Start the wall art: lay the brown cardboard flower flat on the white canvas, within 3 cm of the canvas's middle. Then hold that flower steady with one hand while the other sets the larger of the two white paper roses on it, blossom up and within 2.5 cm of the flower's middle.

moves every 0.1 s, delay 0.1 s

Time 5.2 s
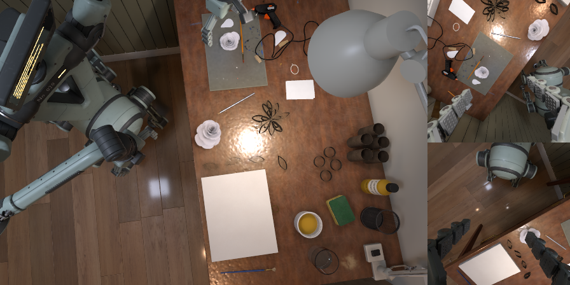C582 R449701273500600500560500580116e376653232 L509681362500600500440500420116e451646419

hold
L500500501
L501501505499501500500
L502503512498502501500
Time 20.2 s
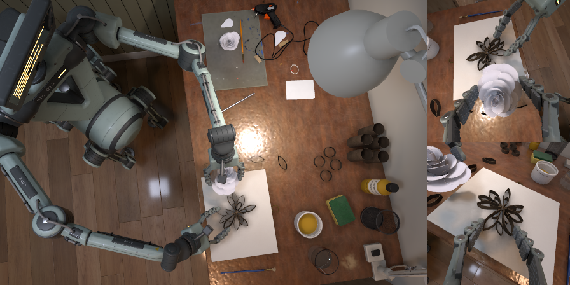C582 R511745218560574529543500410067e392695224 L516731249510587452403499477091e484714351

L518500449499487498500
L518501449499487499500
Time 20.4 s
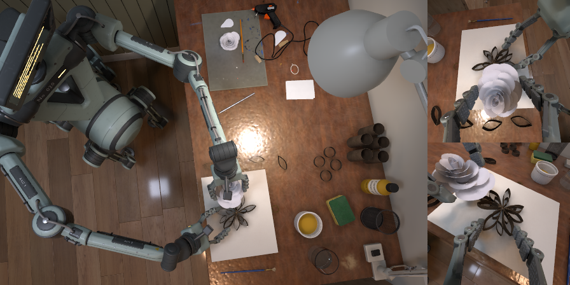C582 R511745218560574529543500410067e392695224 L519731241514587453404499471091e482712345

L516508456499492499500
L512514467499497498500
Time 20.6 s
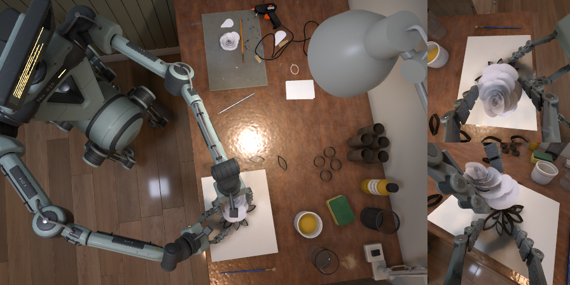C582 R511745218560574529543500410067e392695224 L522731230517587454407498463091e477706333

L508516482
L504514493
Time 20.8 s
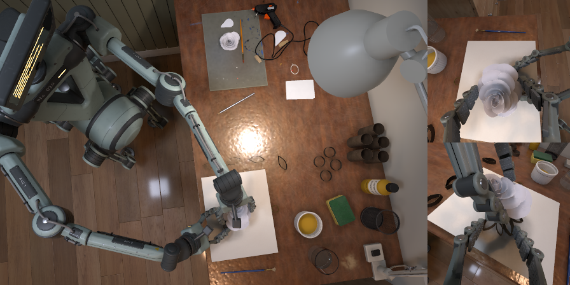C582 R511745218560574529543500410067e392695224 L524734224518587454408499461091e470702323

L502510499
hold
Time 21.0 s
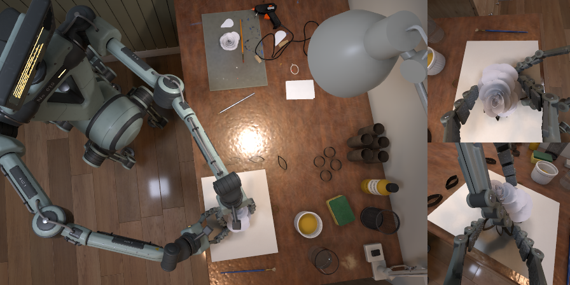C582 R511745218560574529543500410067e392695224 L525737223519586454408500461091e469703321

hold
hold
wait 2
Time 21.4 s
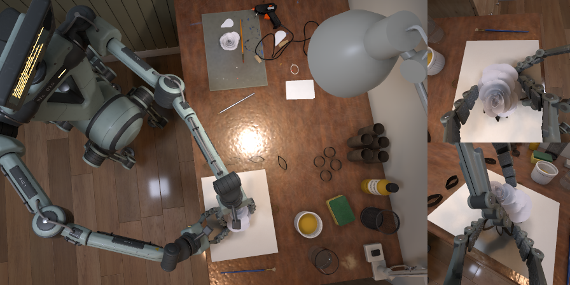C582 R511745218560574529543500410067e392695224 L525737223519586453408500461091e469704322

L501501500
hold
hold
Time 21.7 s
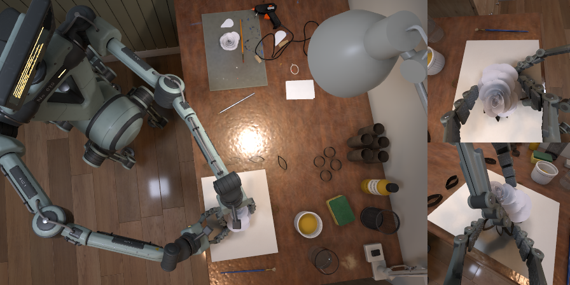C582 R511745218560574529543500410067e392695224 L525738223519586453408500461091e469704322

hold
L500505500
L500510500
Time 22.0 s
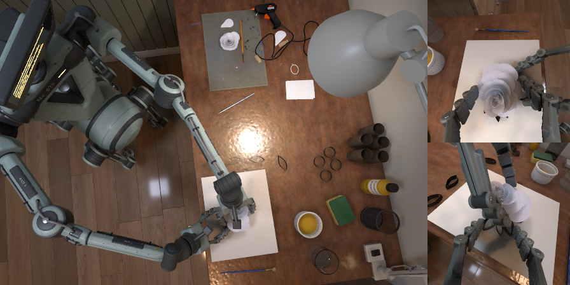C582 R511745218560574529543500410067e392695224 L525738223519586453408500461091e469704322

L500511500
L501509500500500500516
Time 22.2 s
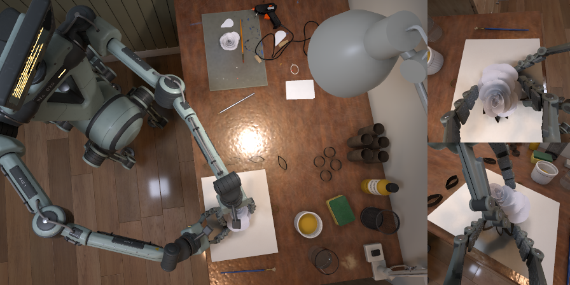C582 R511745218560574529543500410067e392695224 L525740223519586453408500461091e469705322

L501505500
L500502500
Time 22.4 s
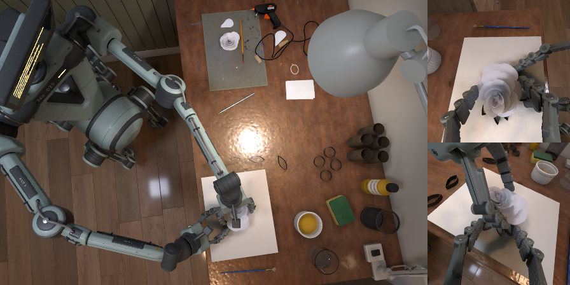C582 R511745218560574529543500410067e392695224 L525742223519586454408500461091e470707322

hold
L500501500
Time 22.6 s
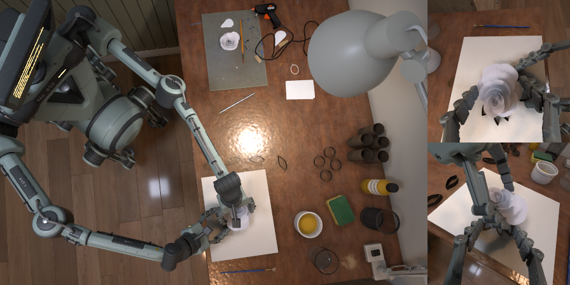C582 R511745218560574529543500410067e392695224 L525742223519586453408500461101e470707323

hold
hold
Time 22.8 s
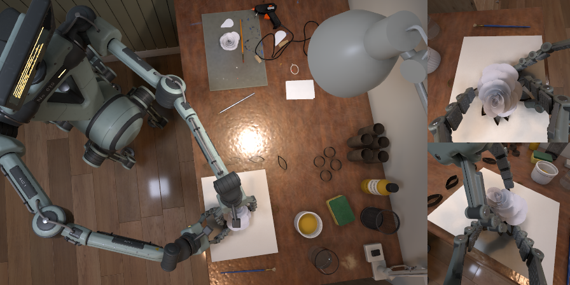C582 R511745218560574529543500410067e392695224 L525742223519586453408500461107e470707323

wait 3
L499500499
hold
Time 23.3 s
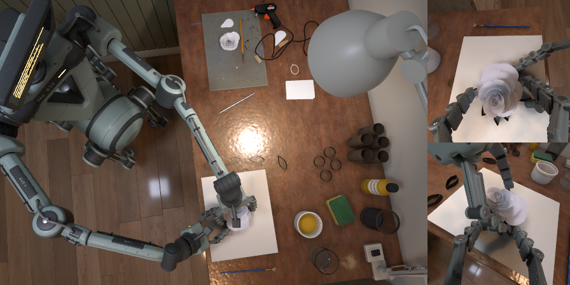C582 R511745218560574529543500410067e392695224 L525742223519586453408500461107e470707322

hold
hold
R500501500500500500516 L499495502
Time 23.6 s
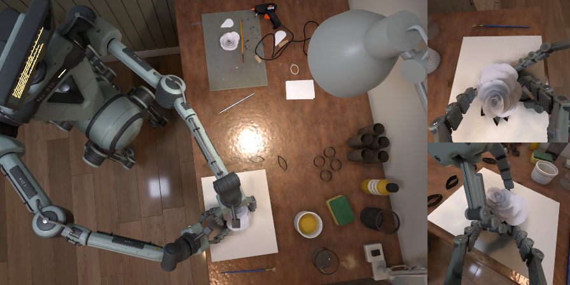C582 R511745218560574529543500410067e392695224 L525742223519586453408500461107e470707322

L498489506
L497481512
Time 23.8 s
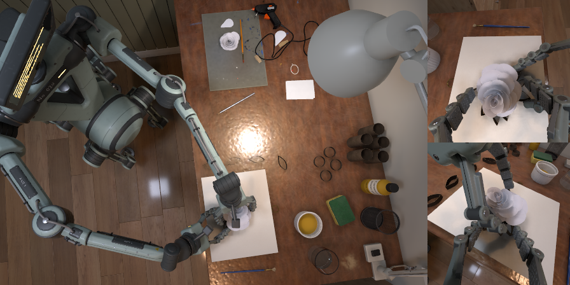C582 R511745218560574529543500410067e392695224 L524740224519586453408500461107e471707324

L496474518
L496467526e518493526
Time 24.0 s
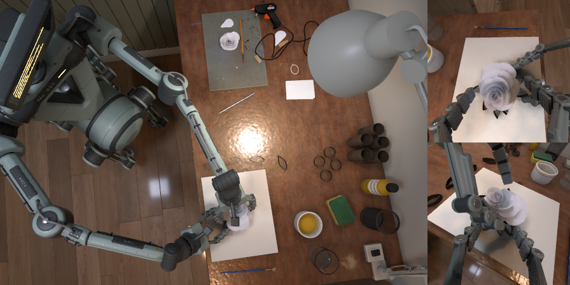C582 R511745218560574529543500410067e392695224 L524737226520586453408500461107e472707326

R500498499 L497464532
R498495499 L498467532
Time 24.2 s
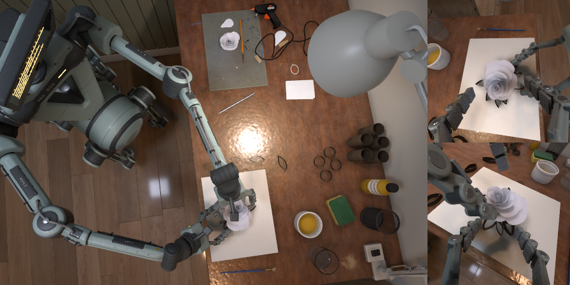C582 R510745218560574529543501410083e392696224 L523728233520586453408500461107e478705335

R494491497 L499473527
R487486493 L499482519
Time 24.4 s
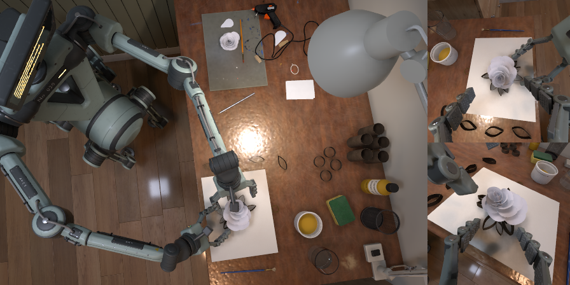C582 R510744217560574529543500410083e392695224 L522723238520586453408500461107e480704338

R480480491 L499489512
R473476487 L500495505
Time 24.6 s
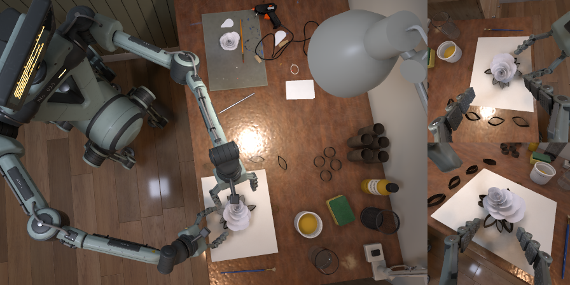C582 R506740215560574529543500410083e386691220 L522718243520586453408500461107e481703342

R468475485500499500500
R469478485
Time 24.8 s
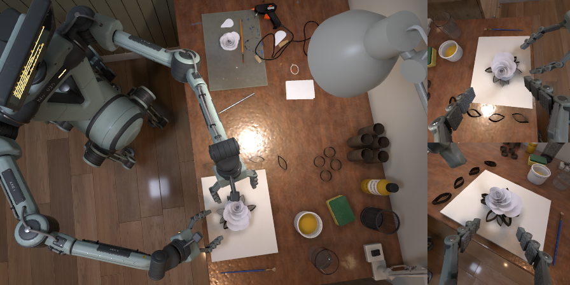C582 R502736213561574529543500410083e383690218 L522717244519586453408500461107e481703342

R474482488e476487491
R482488492
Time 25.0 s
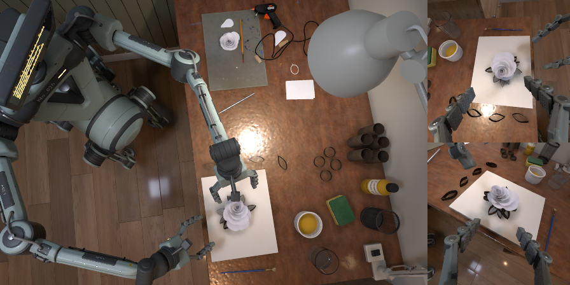C582 R493730209561574529544500410083e373685214 L522717244519586454408500461107e481703342

R489493495
L500500500
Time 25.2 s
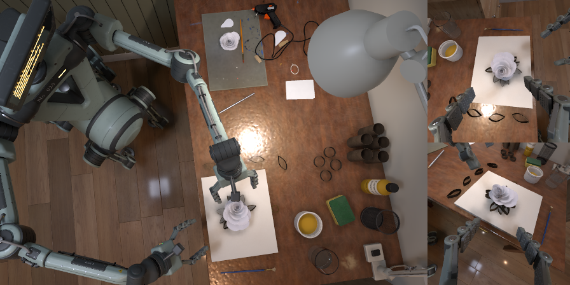C582 R490728208561574529544500410083e371684213 L522717244519586454408500461107e481703342

hold
R500500500
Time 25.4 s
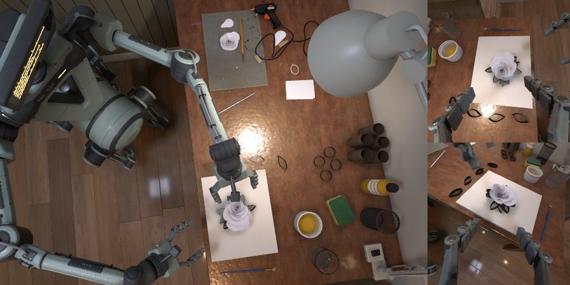C582 R489727207560574529544500410083e370684213 L522717244519586454408500461107e481703342

hold
hold
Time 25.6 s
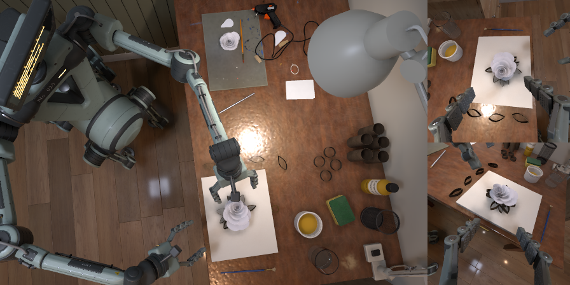C582 R489727207560574530544500410083e371684213 L522717244519586454408500461107e481703342

hold
hold
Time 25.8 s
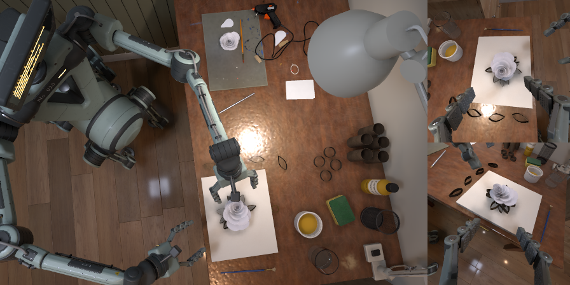C582 R489727207560574530544500410083e371684213 L522717244519586454408500461107e481703342

hold
hold
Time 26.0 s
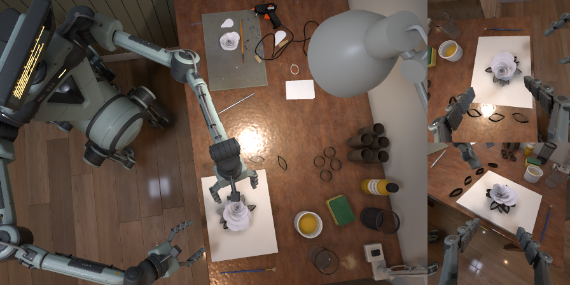C582 R489727207560574530544500410083e371684213 L522717244519586454408500461107e481703342

hold
